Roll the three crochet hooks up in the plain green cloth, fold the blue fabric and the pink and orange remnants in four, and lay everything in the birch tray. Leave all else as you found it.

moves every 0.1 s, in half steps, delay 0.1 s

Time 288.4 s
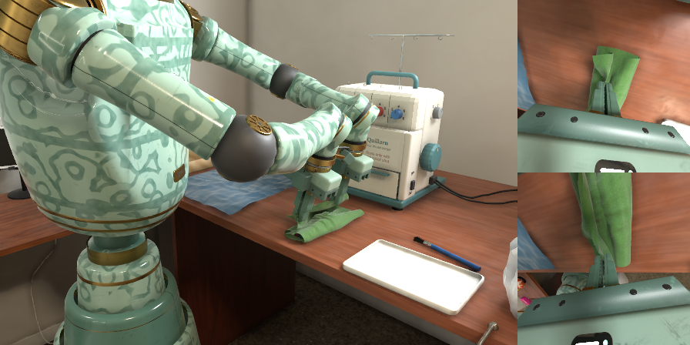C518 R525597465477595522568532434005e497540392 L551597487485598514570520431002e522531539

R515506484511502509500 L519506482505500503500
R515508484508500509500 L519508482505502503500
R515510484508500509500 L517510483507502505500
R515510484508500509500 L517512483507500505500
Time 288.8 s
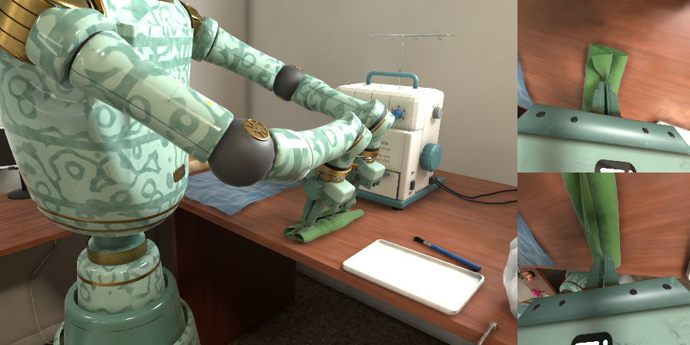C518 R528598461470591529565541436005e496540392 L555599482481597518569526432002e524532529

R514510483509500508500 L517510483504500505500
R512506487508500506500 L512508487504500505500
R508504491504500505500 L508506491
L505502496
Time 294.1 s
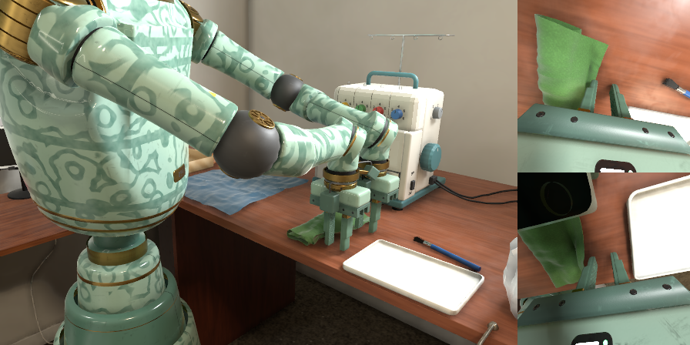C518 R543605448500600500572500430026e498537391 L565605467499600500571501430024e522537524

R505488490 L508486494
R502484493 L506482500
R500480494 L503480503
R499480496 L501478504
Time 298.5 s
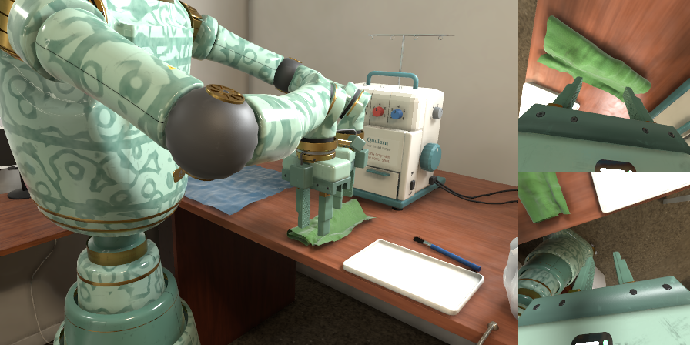C518 R525583419500600500566500425034e489525354 L550591473500600500541500591074e523527540

R484494482500502500500 L489500499500464500500
R484494482500504500500 L489502499500464500500
R484494485 L486502499500464500500
R487496488498504501500 L486502499500464500500
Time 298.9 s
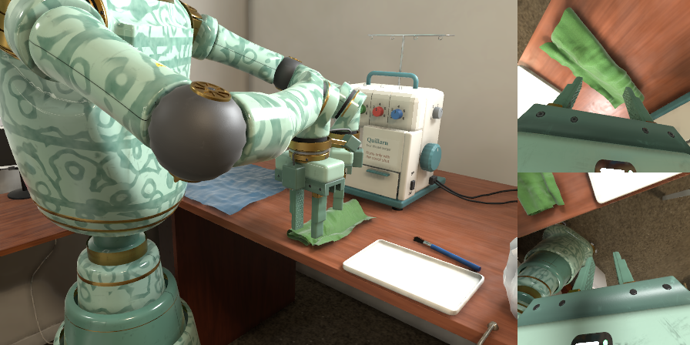C518 R521581415501600500565500424034e487524350 L548591473500600500515500599074e523527541

R487496488 L487502498501464502500
R488496486500504500500 L489504496501464502500
R487496488 L489504496500462500500
R487496488500504500500e488504489 L489504496500464500500
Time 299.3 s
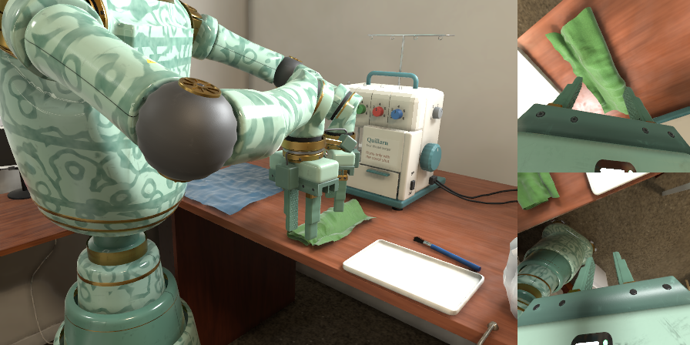C518 R519581413500600500563500422034e484523347 L545592473500600500487500599074e523527541

R488496489 L489506496500464500500
R488496489500502500500 L488506495500464500500
R487496488500504500500 L488506495500464500500
R487496488 L488506495502464499500
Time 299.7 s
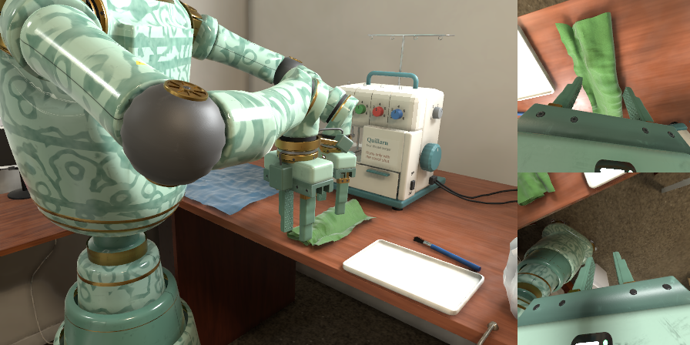C518 R516580410500600500561500421034e482523345 L543593472499600500461500592074e523527540

R488496489500504500500 L490506495502464499500
R488496489 L490504495500464500500
R488496489500504500500 L489504496500466500500
R489496491 L490504495500472500500
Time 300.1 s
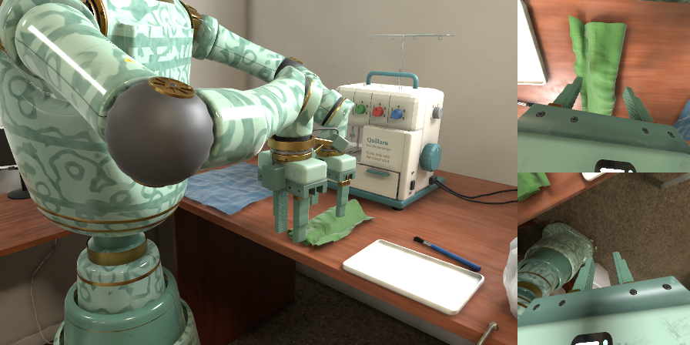C518 R514579407501600500559500420034e480522342 L541595471500600500438500578074e523527540

R492496494 L495504497500480500500
L497502500
hold
R500500500
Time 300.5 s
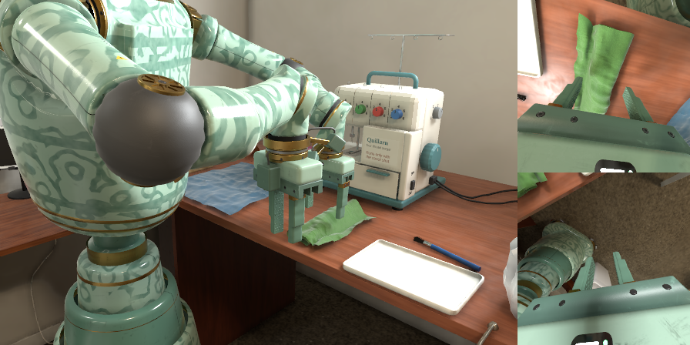C518 R513579406500600500558500419034e479522342 L540595470500600500429500570074e523528539

hold
hold
L499506498
L499512498
L500520497
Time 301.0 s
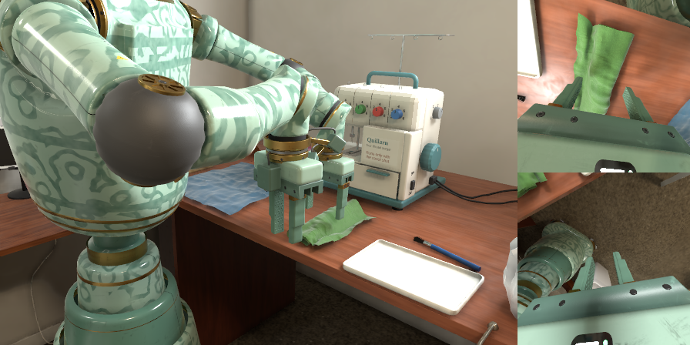C518 R513579406500600500558500419034e479522342 L540597470500600500429500570074e523528539

L500526497
L500530497
L500528497
L499520498
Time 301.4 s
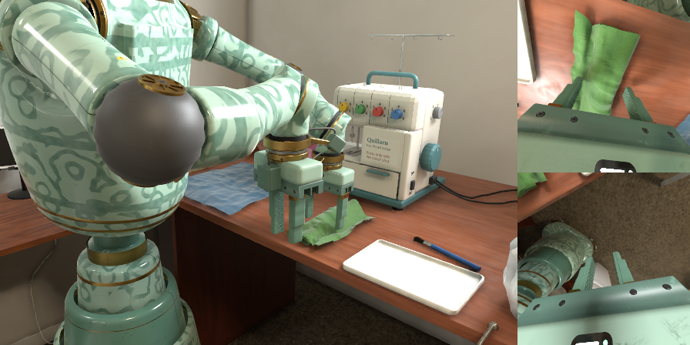C518 R513579406500600500558500419034e479522342 L540603469500600500429499570074e522532537

L499514498499498498500
hold
L500502500500500500500
hold
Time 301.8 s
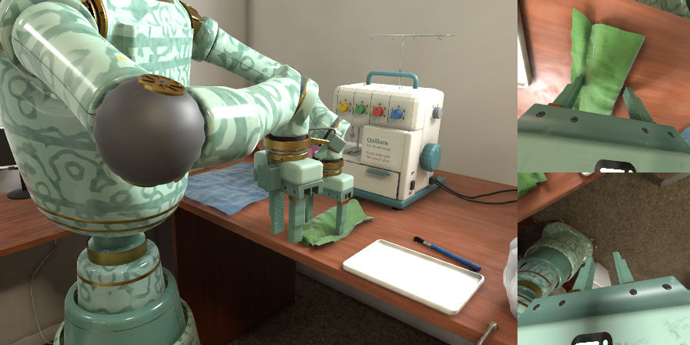C518 R513579406500600500558500419034e479522342 L540605469500600500428500570074e521533537

hold
L498498501500500500496
hold
L500498500500500500496
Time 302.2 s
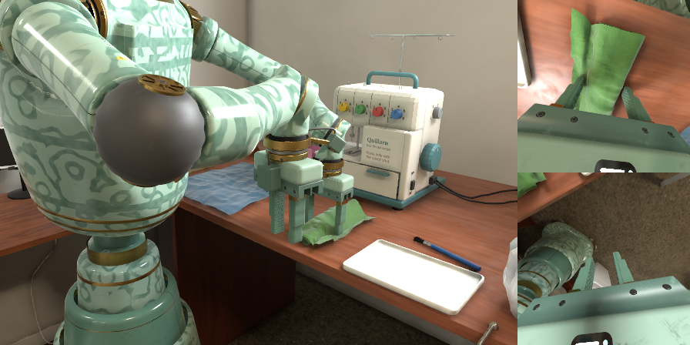C518 R513579406500600500558500419034e479522342 L540605469500600500428500570070e521533537

hold
L500500500500500500496
hold
L500498500500500500496
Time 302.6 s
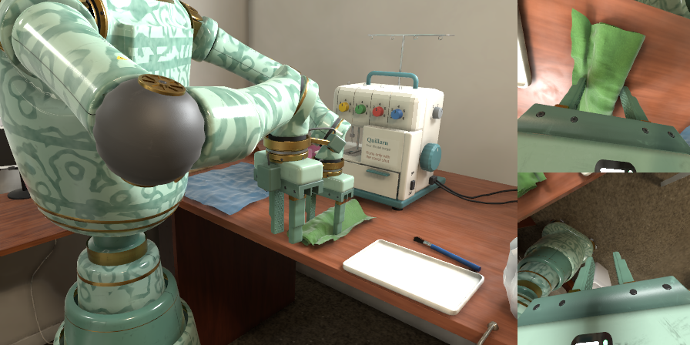C518 R513579406500600500558500419034e479522342 L540605469500600500428500570062e522533537

L500498500
L500498500500500500496
L498500501
L498500501499500498496
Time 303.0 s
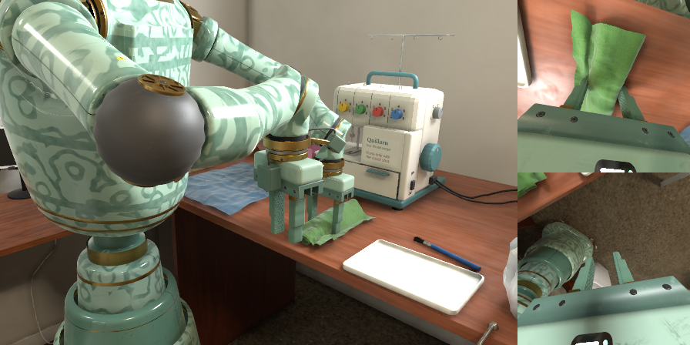C518 R513579406500600500558500419034e479522342 L540605469500600500428500570054e522533537

hold
L500498500500500500496
hold
L499500498500500500496
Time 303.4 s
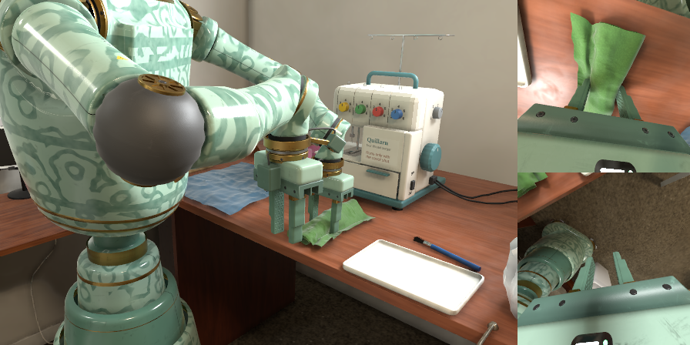C518 R513579406500600500558500419034e479522342 L540605469500600500428500570046e521533537

hold
L498498501500500500496
hold
hold
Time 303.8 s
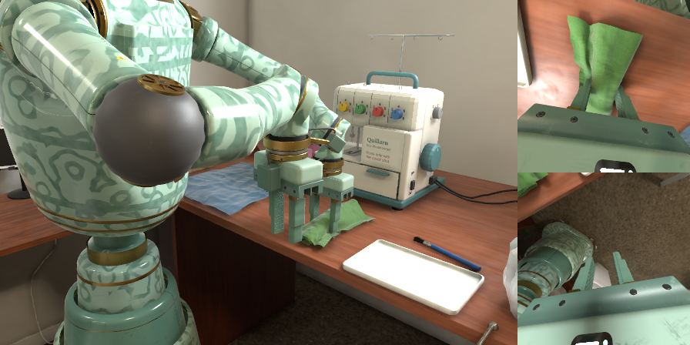C518 R513579406500600500558500419034e479522342 L540604469500600500428500570041e522533537

L498504501
L500504500500500500496
hold
hold
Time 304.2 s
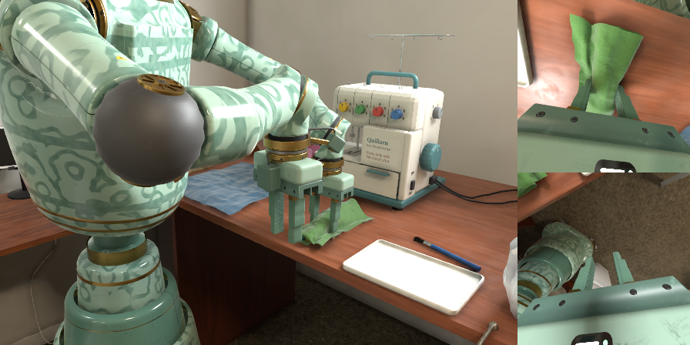C518 R513579406500600500558500419034e479522342 L540604469500600500429500570041e522533537

hold
hold
hold
hold
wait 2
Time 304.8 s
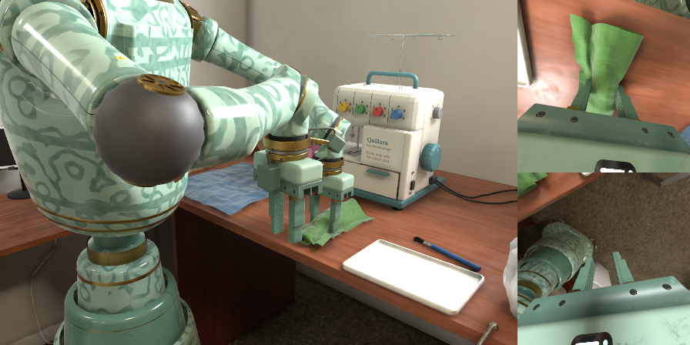C518 R513579406500600500558500419034e479522342 L540604469500600500429500570041e522533537

hold
hold
hold
hold
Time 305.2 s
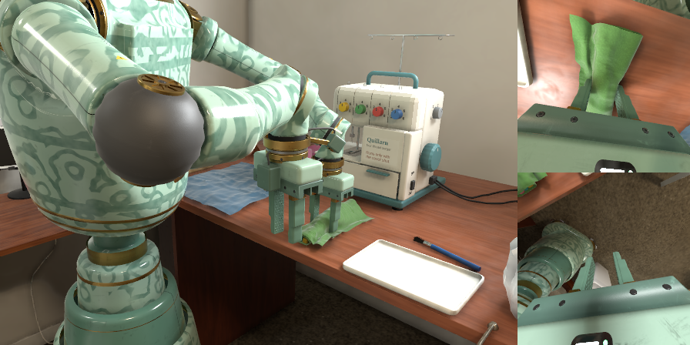C518 R513579406500600500558500419034e479522342 L540604469500600500429500570041e522533537

L500502500
hold
L498502501
L498498501502500499506
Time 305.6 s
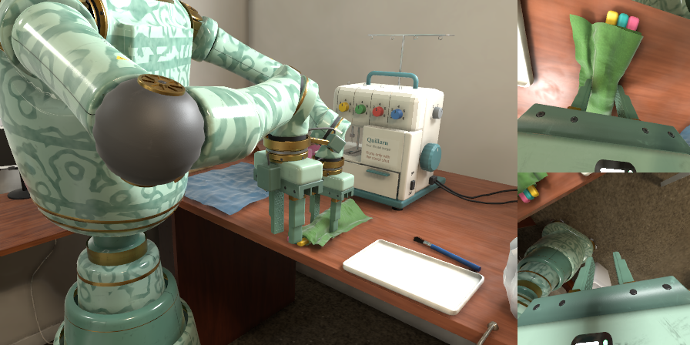C518 R513579406500600500558500419034e479522342 L540604469500600499429500570040e522533537

L498494501
L498490501500500500506
L498486501
L500484500
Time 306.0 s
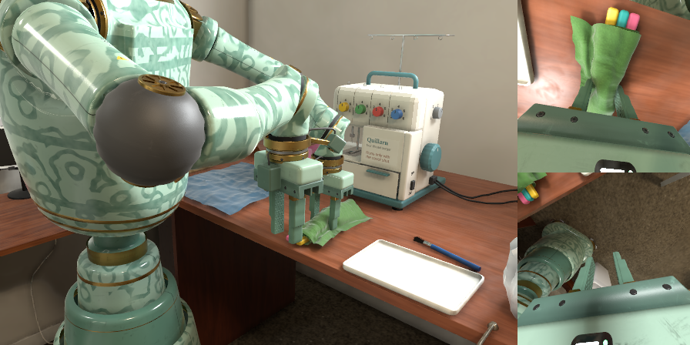C518 R513579406500600500558500419034e479522342 L540602469500600500429500570039e522532538

L499478498
L499474498
L500470500
L498470501
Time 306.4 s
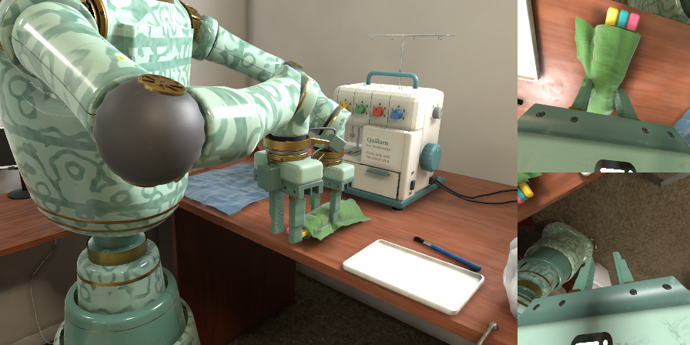C518 R513579406500600500558500419034e479522342 L540597469500600500429500570039e523529538

L500476500
L500488500
hold
hold
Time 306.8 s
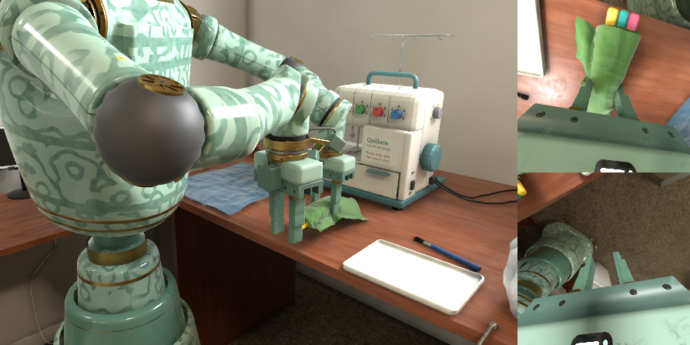C518 R513579406500600500558500419034e479522342 L540594469500600500429500570039e524527539

hold
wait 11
L501506502
L503514503
L503522503
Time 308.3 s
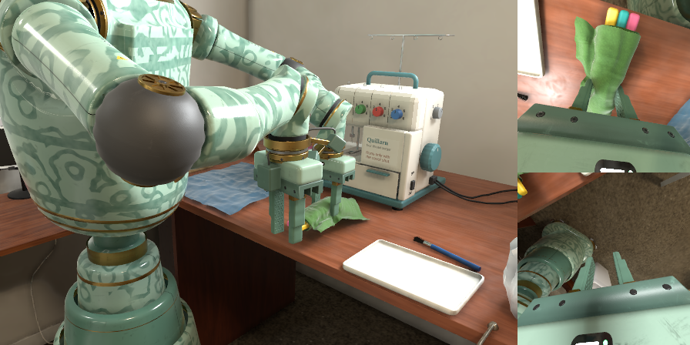C518 R513579406500600500558500419034e479522342 L540596469500600500429500570039e523528539

L502524506
L501524504
L503522503
L501518502
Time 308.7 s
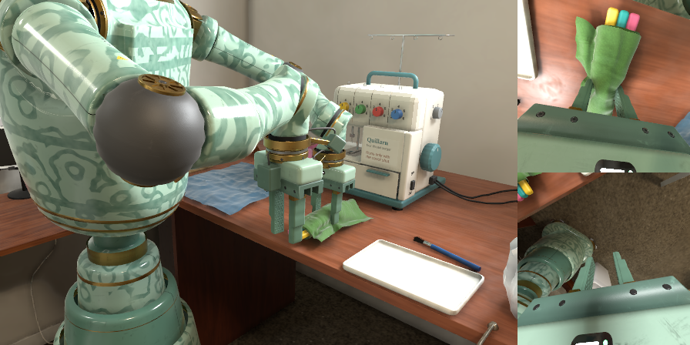C518 R513579406500600500558500419034e479522342 L541601470500600500429500570039e522530539

L500514500
L499510498
L497506500
hold
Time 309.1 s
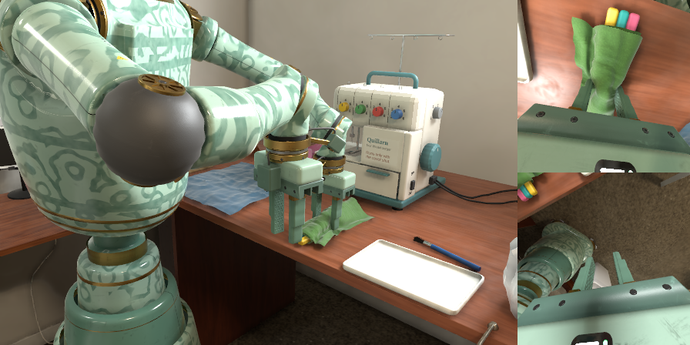C518 R513579406500600500558500419034e479522342 L541604470500600500429500570039e522532538

hold
L500500500
hold
hold
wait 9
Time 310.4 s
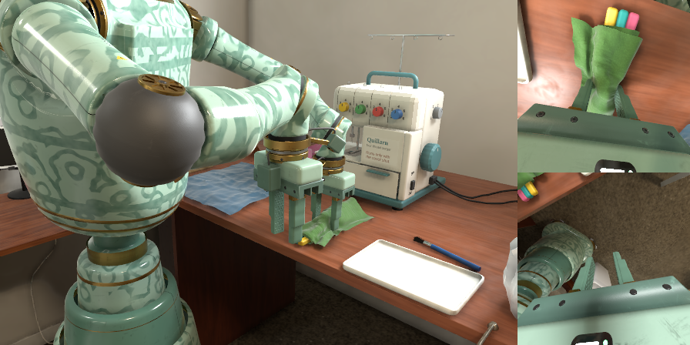C518 R513579406500600500558500419034e479522342 L541604470500600500429500570039e522532538

hold
hold
hold
hold
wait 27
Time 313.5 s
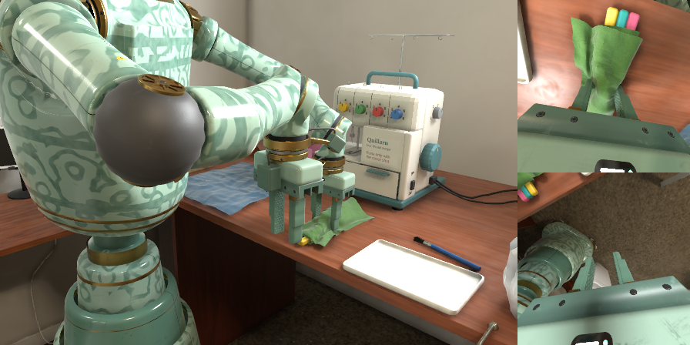C518 R513579406500600500558500419034e479522342 L541604470500600500429500570039e522532538

hold
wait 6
L498500501500500500527
hold
L498500501501500502500
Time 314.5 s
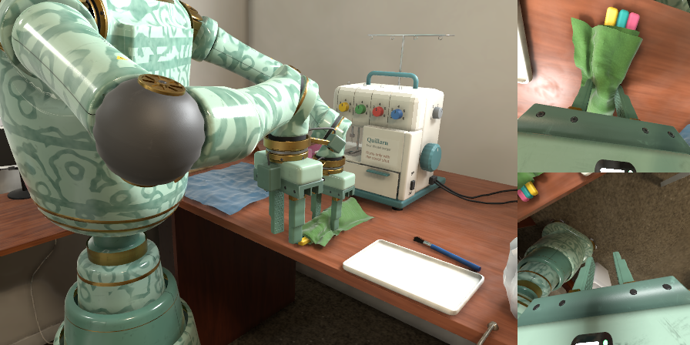C518 R513579406500600500558500419034e479522342 L541604470500600500429500570045e521532538

L500498500
L500496500
L499496498
L497496500
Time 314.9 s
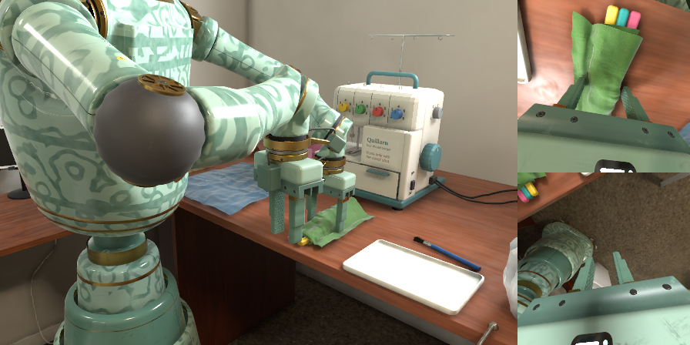C518 R513579406500600500558500419034e479522342 L541604470500600500429499570066e522532538

L498492501
L500486500
L500478500
L500472500
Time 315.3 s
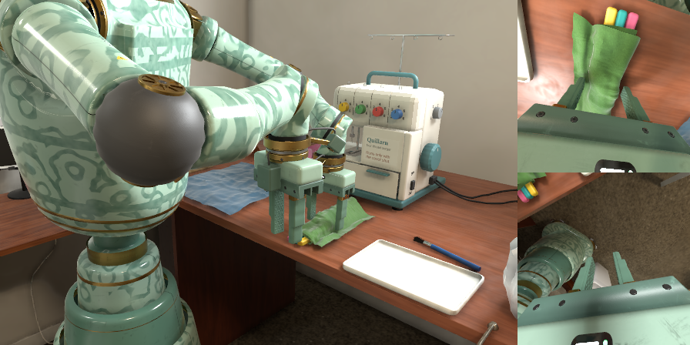C518 R513579406500600500558500419034e479522342 L541602470499600500429499570066e522531538

L500480500
hold
hold
R501502510500498500522 L503496500500508500519
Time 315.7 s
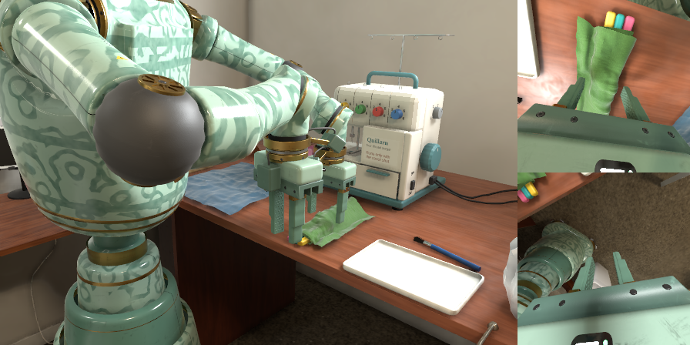C518 R513579406500600500558500419034e479522342 L541599470500600500429499570066e523529539

R503506521 L504494499500518500500
R504510533500496500500 L507492499500526500500
R504510539501494502500 L510490502500532500500
R504512544501492502500 L510488502500534500500
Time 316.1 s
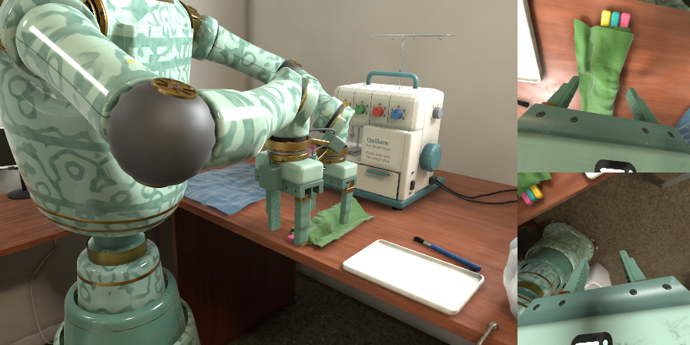C518 R514581411500600500560500420056e483524346 L542597470500600500440499580085e523528538

R504512544500492500500 L511488501500534500500
R505512543500494500500 L510490499500534500500
R505512543500494500500 L510490499500534500500
R505512543500492500500 L510492499500534500500
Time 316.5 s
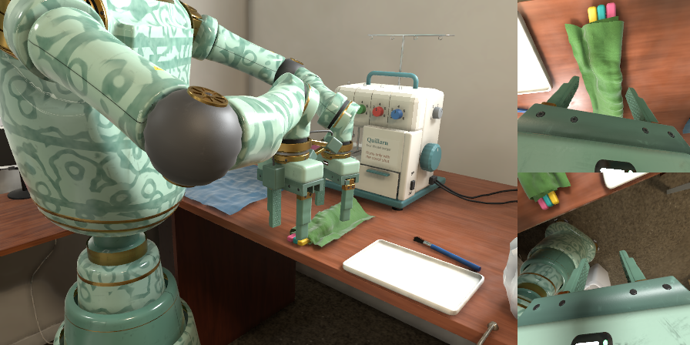C518 R515583421499600500564501423056e488526354 L545595470500600501462499593085e524527538

R505512543502492499500 L511492501500534500500
R505512543502494499500 L510494499500536500500
R505512540500494500500 L510496499500536500500
R504512536e511518535 L510498499500534500500
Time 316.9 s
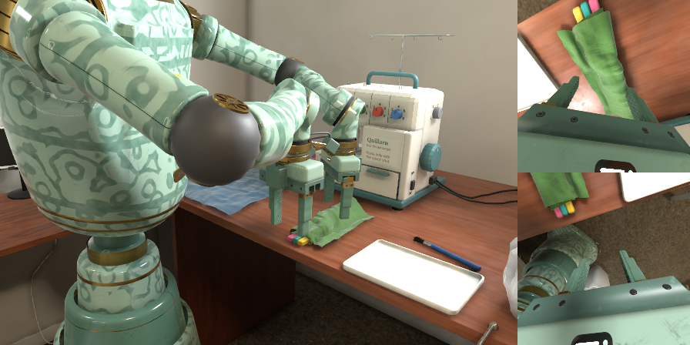C518 R516586430499600500568501427056e493529362 L547594470500600501488499599085e524527537

R504510533 L510498499500534500500
R503510531 L509498498498534501500
R502510530502498499500 L509500498497534500500
R502512530 L510502499499534498500
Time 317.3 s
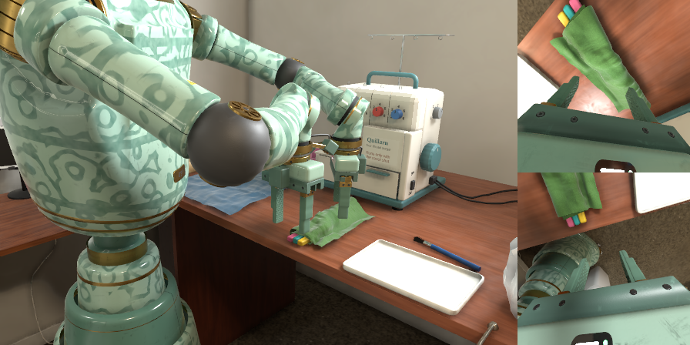C518 R517589437499600500569501428056e494532368 L550594470499600500514500599085e524528537

R503512531 L510500499502534499500
R503512531500498500500 L509500498500536500500
R502510530 L509502498500536500500
R503510529 L510504499500534500500
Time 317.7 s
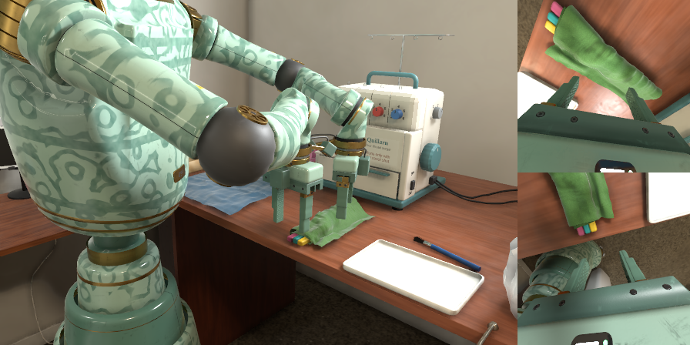C518 R518591444499600500570501429056e496534374 L552594470500600500539500592085e524528536

R505512530499498498500 L509502498500534500500
R503512531 L509502498500534500500
R502510530 L509502498500532500500
R501508523 L507502499500526500500
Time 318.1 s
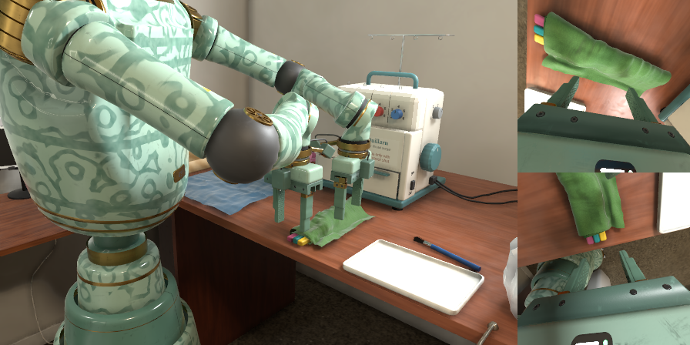C518 R518594450500600500571500430056e497535381 L554595469500600500561500579085e524529534

R500506516 L506502500500518500500
R501502507 L503500500500510500500
hold
R498498501 L499498498
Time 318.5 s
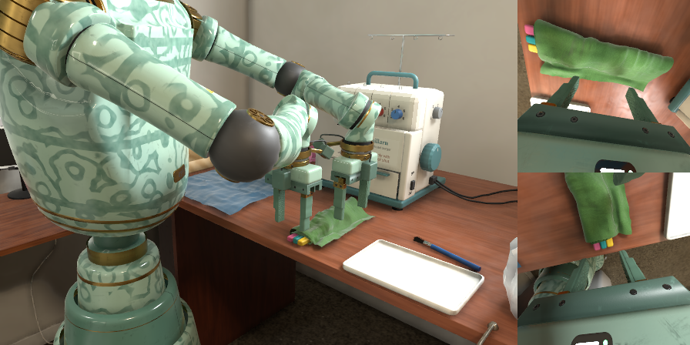C518 R519595453500600500571500430056e498536383 L555595469500600500570500571085e524529534

hold
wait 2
R500508500 L498506501
R503516500 L498514501
R504524502500498500500 L498522501
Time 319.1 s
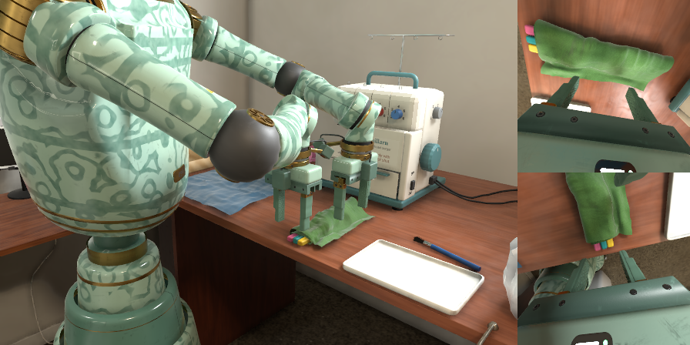C518 R519596453500600500571500430056e497537384 L555596469500600501570500571085e524530533

R505528503 L498526501
R505530503 L498528501499500498500
R505530503 L496526501
R504524502 L497522503
